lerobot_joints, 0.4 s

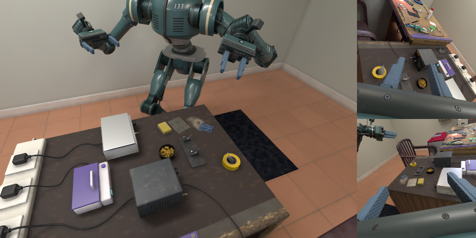R joints 21 40 -4 118 -76 64 -39, 448 -142 267, 32 93 -16, 95 -33 1, 110. L joints 11 64 15 126 -135 69 50, 501 416 306, 91 9 -40, 21 -94 27, 44. Torso joints 246. Camera 1046 478 574, -68 -30 -67, -42 91 2
{"right_j1.pos": 21.0, "right_j2.pos": 39.9, "right_j3.pos": -3.6, "right_j4.pos": 117.5, "right_j5.pos": -76.4, "right_j6.pos": 63.6, "right_j7.pos": -39.1, "right_grip.pos": 100, "left_j1.pos": 10.6, "left_j2.pos": 64.2, "left_j3.pos": 15.1, "left_j4.pos": 125.6, "left_j5.pos": -134.7, "left_j6.pos": 69.1, "left_j7.pos": 49.7, "left_grip.pos": 40, "t1.pos": 246.3}

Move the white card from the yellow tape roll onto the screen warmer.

{"right_j1.pos": 20.8, "right_j2.pos": 40.3, "right_j3.pos": -3.5, "right_j4.pos": 117.8, "right_j5.pos": -77.4, "right_j6.pos": 62.9, "right_j7.pos": -38.1, "right_grip.pos": 100, "left_j1.pos": 23.2, "left_j2.pos": 59.5, "left_j3.pos": -9.7, "left_j4.pos": 117.5, "left_j5.pos": -152.1, "left_j6.pos": 76.4, "left_j7.pos": 56.8, "left_grip.pos": 40, "t1.pos": 246.3}
